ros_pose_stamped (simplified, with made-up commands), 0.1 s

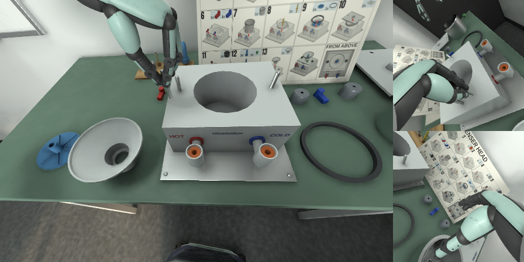R 532 -309 220, 0 0 -100, 90 43 0, 81, tips 13 -10 103, 18 89 104, 3 90 105. L 481 96 168, 0 2 -100, -33 94 1, 0, tips 13 -35 104, 20 -43 105, 5 -42 105. Base. Camera 317 14 285, 55 14 -83, 14 -99 -7
right_pose: {position: {x: 0.5320, y: -0.3090, z: 0.2198}, orientation: {x: -0.536, y: -0.844, z: 0.000, w: 0.000}}
right_gripper: {position: 0.0806}
right_thumb: {thumb_x: 0.0127, thumb_y: -0.0105, thumb_z: 0.1033}
right_index: {index_x: 0.0178, index_y: 0.0892, index_z: 0.1042}
right_middle: {middle_x: 0.0034, middle_y: 0.0898, middle_z: 0.1052}
left_pose: {position: {x: 0.4811, y: 0.0962, z: 0.1677}, orientation: {x: -0.168, y: 0.986, z: 0.008, w: 0.003}}
left_gripper: {position: 0.0000}
left_thumb: {thumb_x: 0.0128, thumb_y: -0.0353, thumb_z: 0.1044}
left_index: {index_x: 0.0198, index_y: -0.0431, index_z: 0.1053}
left_middle: {middle_x: 0.0051, middle_y: -0.0418, middle_z: 0.1047}
base: {forward: 0.0000, left: 0.0000, turn_left: 0.000}

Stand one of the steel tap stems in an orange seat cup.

right_pose: {position: {x: 0.5320, y: -0.3091, z: 0.2197}, orientation: {x: -0.536, y: -0.844, z: 0.000, w: 0.000}}
right_thumb: {thumb_x: 0.0126, thumb_y: -0.0103, thumb_z: 0.1033}
right_index: {index_x: 0.0178, index_y: 0.0890, index_z: 0.1043}
right_middle: {middle_x: 0.0034, middle_y: 0.0896, middle_z: 0.1053}
left_pose: {position: {x: 0.4394, y: 0.0683, z: 0.1594}, orientation: {x: -0.114, y: 0.994, z: 0.006, w: -0.001}}
left_thumb: {thumb_x: 0.0130, thumb_y: -0.0377, thumb_z: 0.1037}
left_index: {index_x: 0.0192, index_y: -0.0412, index_z: 0.1047}
left_middle: {middle_x: 0.0051, middle_y: -0.0410, middle_z: 0.1043}
base: {forward: 0.0000, left: 0.0002, turn_left: 0.000}
